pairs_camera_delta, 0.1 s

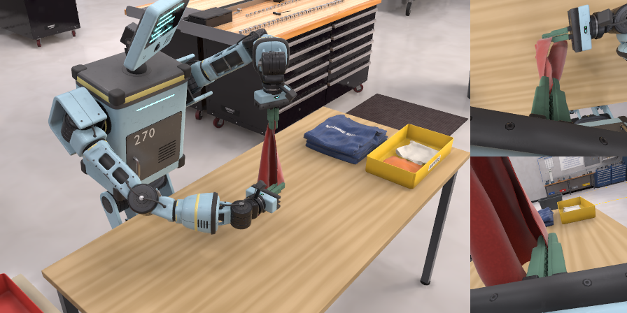R 155 100 1658, 66 -40 64, 75 33 -57, 2. L 123 -103 1567, 3 86 51, -92 22 -32, 2. Base. Camera 1138, -2 -86 -51

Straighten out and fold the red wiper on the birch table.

R: position x=+0 y=+0 z=+0 grip=-2 | L: position x=+0 y=+0 z=+0 grip=-2 | base forward=+0 left=+0 turn_left=+0.0
